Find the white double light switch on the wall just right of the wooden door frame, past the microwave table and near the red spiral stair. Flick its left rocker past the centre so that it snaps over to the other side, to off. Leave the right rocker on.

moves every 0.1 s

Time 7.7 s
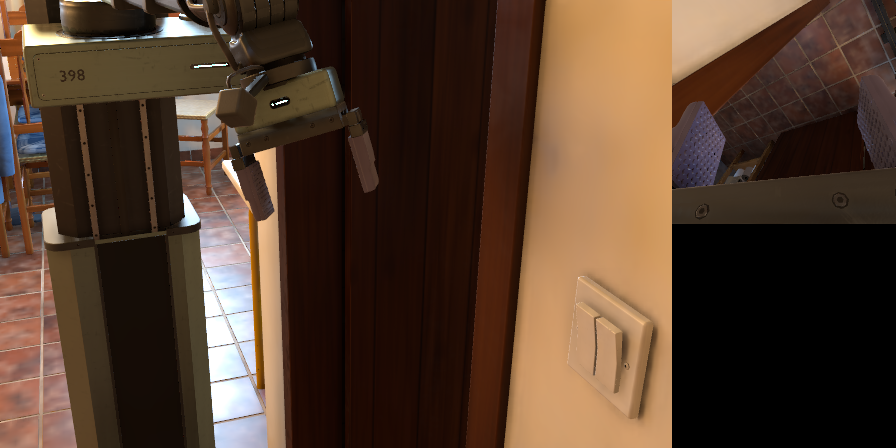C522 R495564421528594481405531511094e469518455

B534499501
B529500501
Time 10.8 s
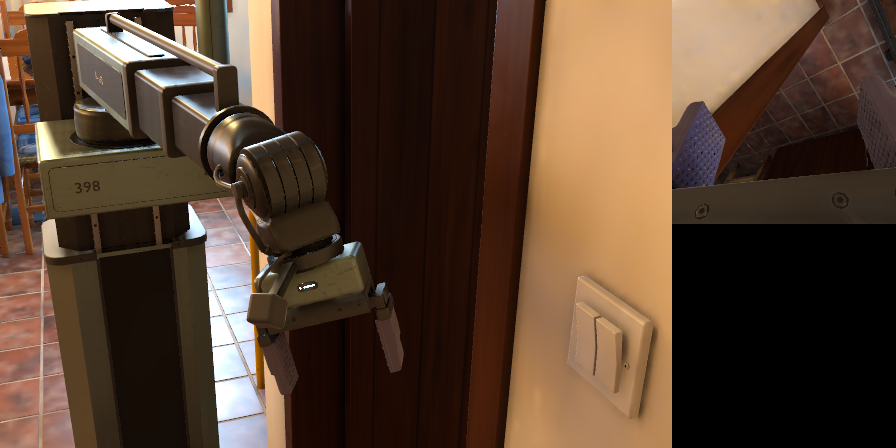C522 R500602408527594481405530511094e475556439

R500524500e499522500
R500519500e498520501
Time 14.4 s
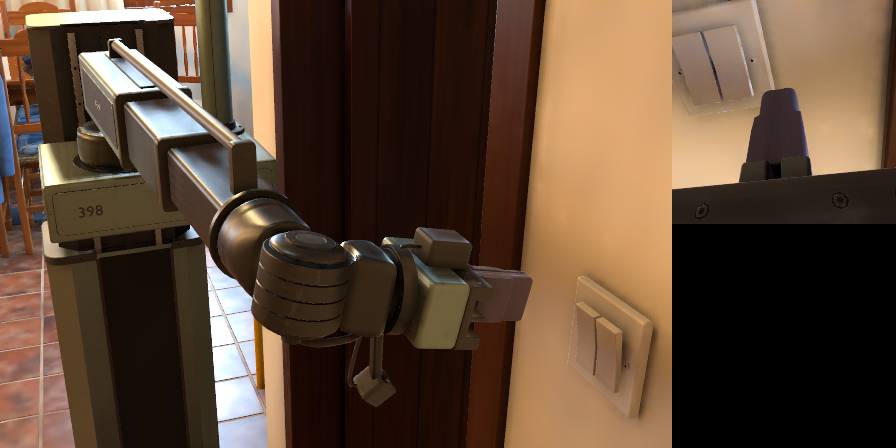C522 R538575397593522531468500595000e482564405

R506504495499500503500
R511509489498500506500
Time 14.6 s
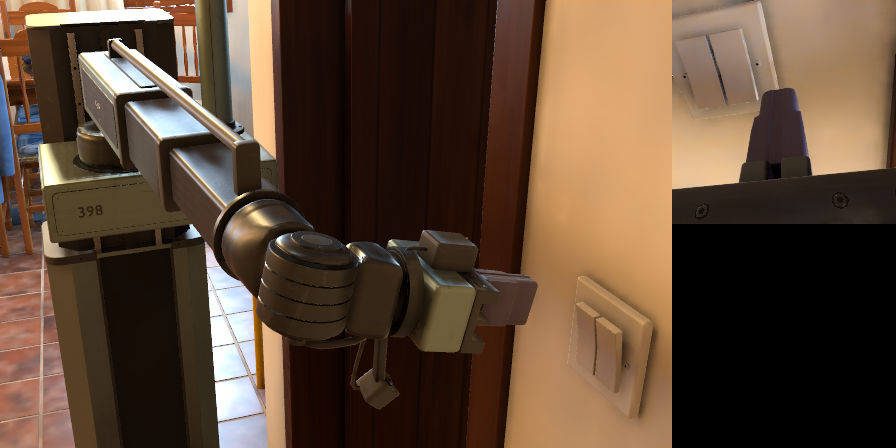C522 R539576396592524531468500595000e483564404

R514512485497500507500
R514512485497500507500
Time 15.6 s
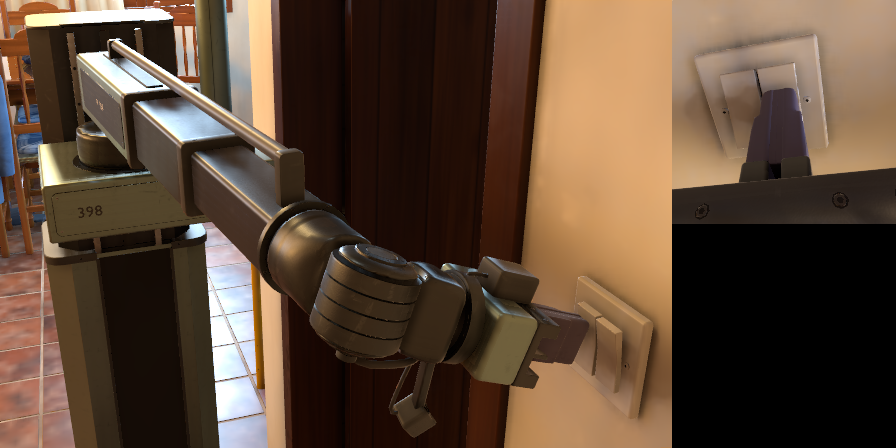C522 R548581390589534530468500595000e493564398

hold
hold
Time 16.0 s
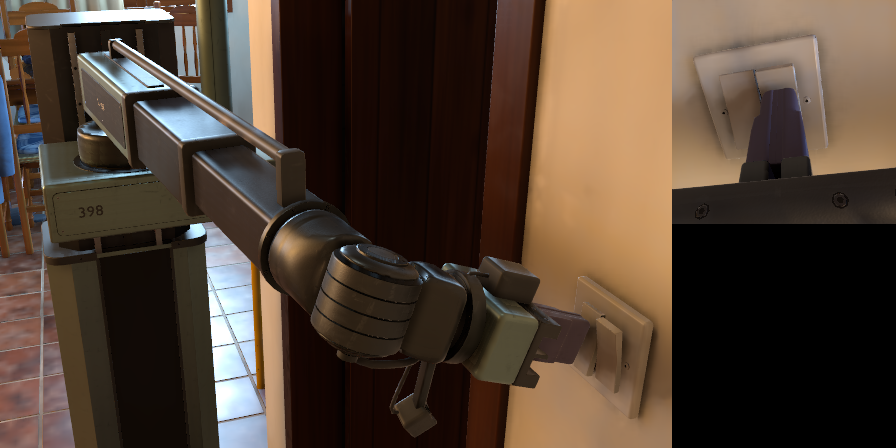C522 R547581390589535530468500595000e493564398

R475500494500500501540
R468500496500500500540
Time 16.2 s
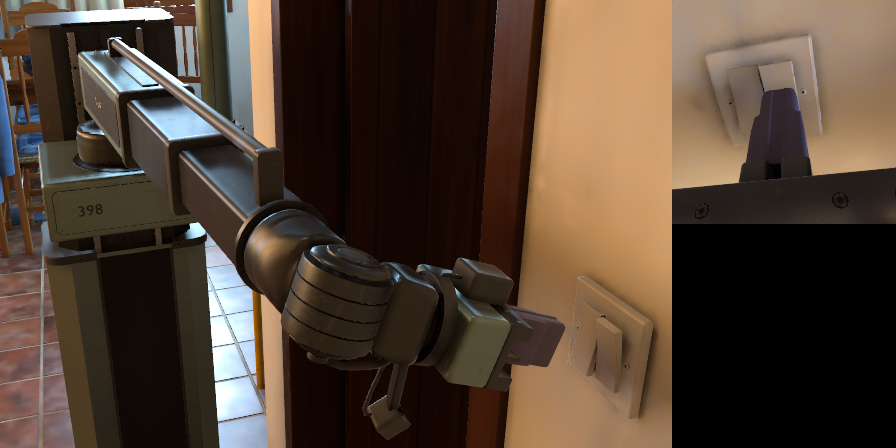C522 R540581389589535530468500595000e488564397

R463500503500500500540
R460500511500500500540
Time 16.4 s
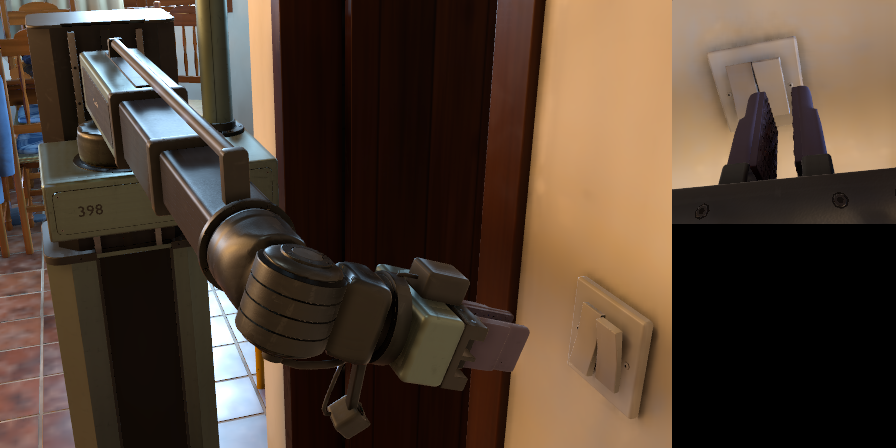C522 R532581390589535530468500595022e481564398

R465500517500500500540
R472500520500500500540
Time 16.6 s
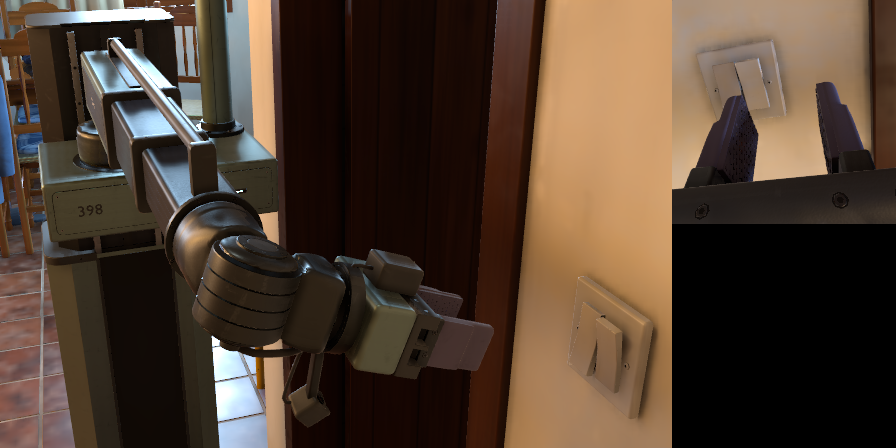C522 R525581394589535529469500595051e474564402

R480501518500500500540
R487501514500500500536
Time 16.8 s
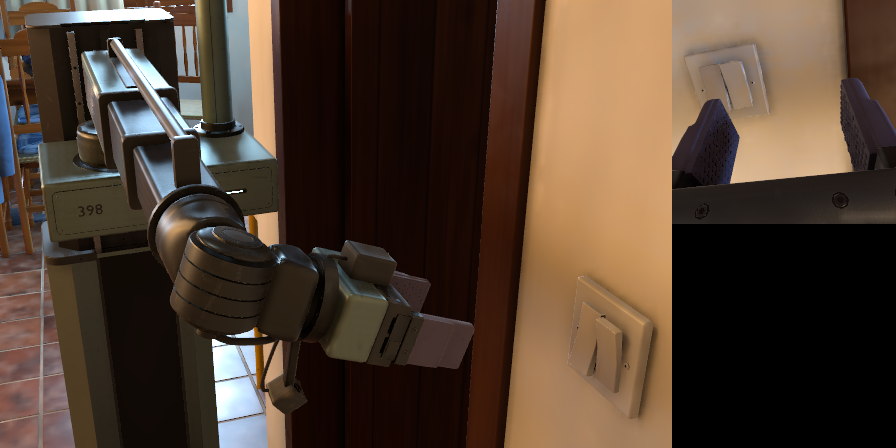C522 R521581398589535529469500595080e469564407

R494501507
R498500502
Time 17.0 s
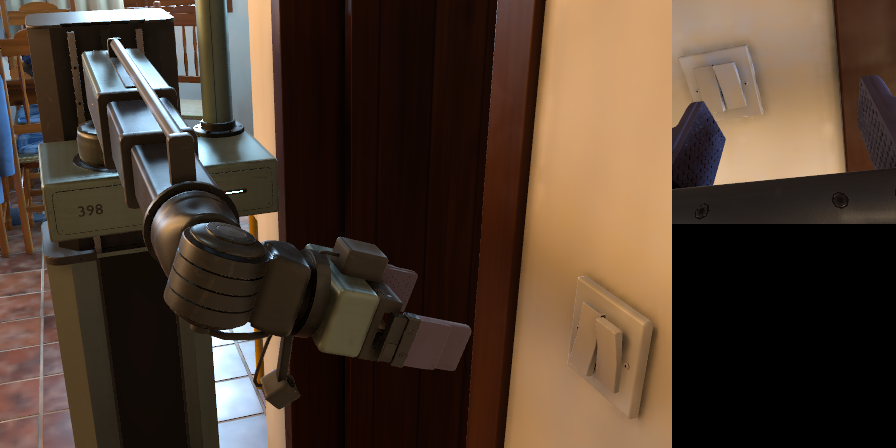C522 R520581399589535529469500595094e468564409

hold
hold
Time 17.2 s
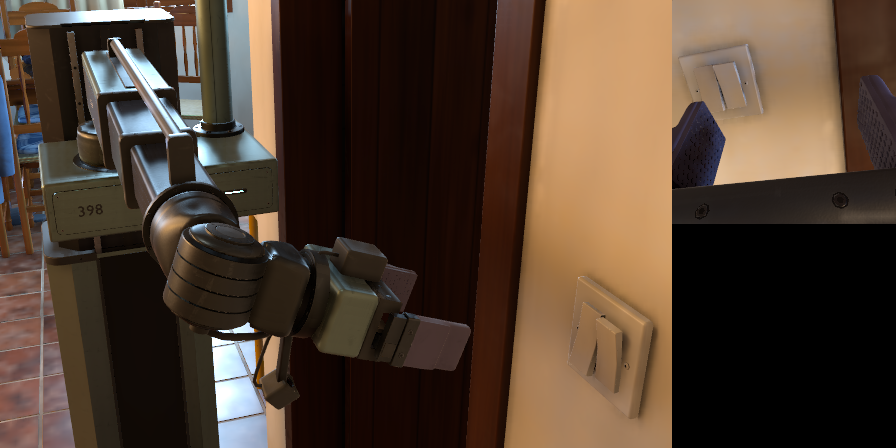C522 R520581399589535529469500595094e468564409

hold
hold
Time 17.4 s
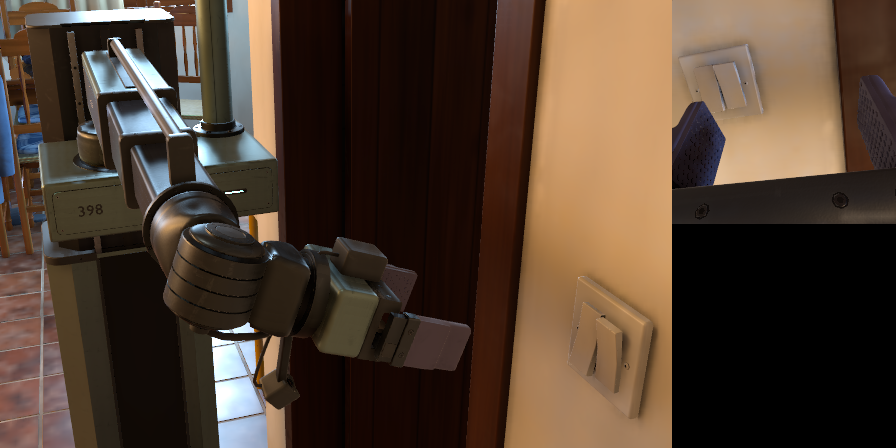C522 R520581399589535529469500595094e468564408

hold
hold
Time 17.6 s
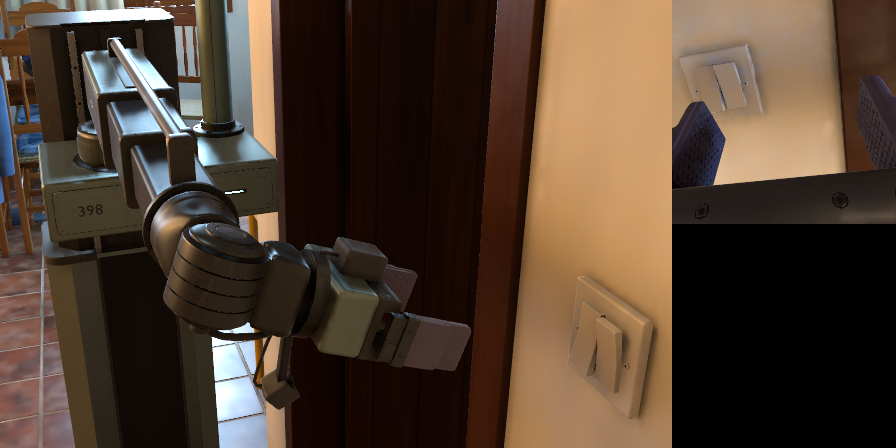C522 R520581399589535529469500595094e468564408

hold
hold
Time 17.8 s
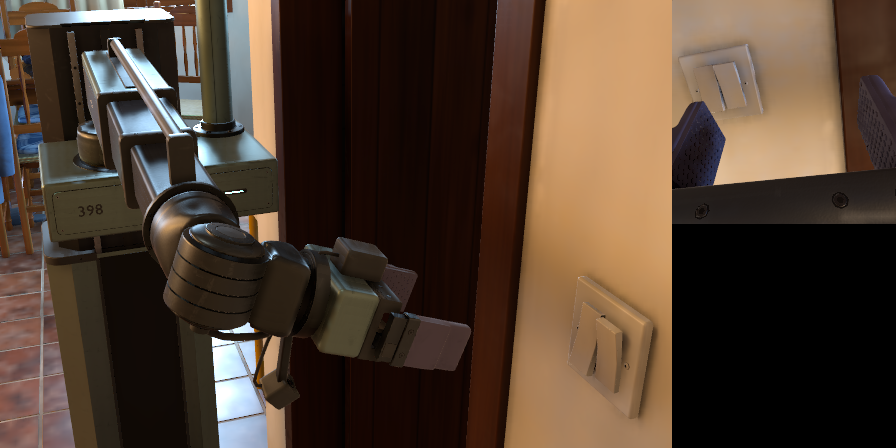C522 R520581399589535529469500595094e468564408

done
